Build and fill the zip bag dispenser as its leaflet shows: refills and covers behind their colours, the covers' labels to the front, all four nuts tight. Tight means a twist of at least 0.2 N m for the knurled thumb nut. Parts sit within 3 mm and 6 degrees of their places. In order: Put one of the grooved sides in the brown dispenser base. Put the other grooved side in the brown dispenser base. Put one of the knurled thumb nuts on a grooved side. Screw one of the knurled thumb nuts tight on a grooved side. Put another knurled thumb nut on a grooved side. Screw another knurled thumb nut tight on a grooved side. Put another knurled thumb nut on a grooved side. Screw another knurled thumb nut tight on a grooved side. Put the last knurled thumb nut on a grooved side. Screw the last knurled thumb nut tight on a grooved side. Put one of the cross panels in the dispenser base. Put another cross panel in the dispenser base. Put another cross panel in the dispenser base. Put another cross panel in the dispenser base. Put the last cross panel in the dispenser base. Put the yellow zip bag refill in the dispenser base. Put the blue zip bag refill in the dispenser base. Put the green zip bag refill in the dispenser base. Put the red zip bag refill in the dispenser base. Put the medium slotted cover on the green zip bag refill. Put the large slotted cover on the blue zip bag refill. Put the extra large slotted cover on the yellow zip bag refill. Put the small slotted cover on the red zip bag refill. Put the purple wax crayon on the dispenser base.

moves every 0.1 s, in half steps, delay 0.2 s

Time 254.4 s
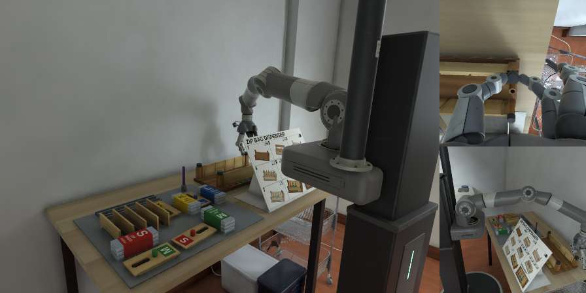C514 R539597630500600499585500552022t500477676i530596675m500522678r470597675e551502536

R501498498501602498500
R501500498500602500500
R501500498502602501500
R501498498500602500500
R500498497500602500500
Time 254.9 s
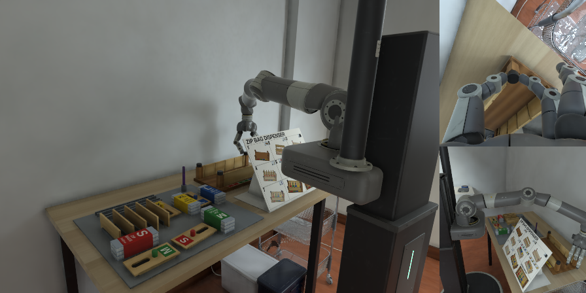C514 R540597630500600500591500458021t500477676i530595676m500522678r470595676e547506534

R500500500500604500500
R500498497500602500500
R500500497500602500500
R497500497500600500500
R497498497500582500500e489516494
